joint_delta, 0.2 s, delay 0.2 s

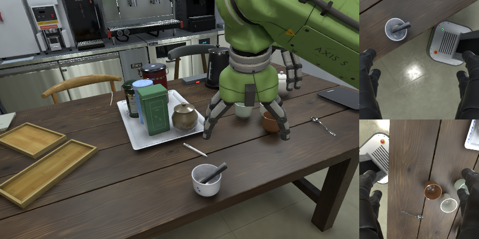R joints 1 -60 83 99 119 155 150, 337 -181 275, 10 9 -99, 82 -57 3, 126, tips 18 -74 147, 18 74 147, -18 74 147, -18 -74 147. L joints 2 -54 90 82 132 155 135, 367 134 280, 3 -28 -96, -97 -24 3, 126, tips 18 74 147, 18 -74 147, -18 -74 147, -18 74 147. Torso joints 786. Camera 316 531 527, 38 -78 -49, -91 -40 -7

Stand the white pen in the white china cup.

R485510496498498486489497t500506500i500494500m500494500r500506500 L500493501506499501499500
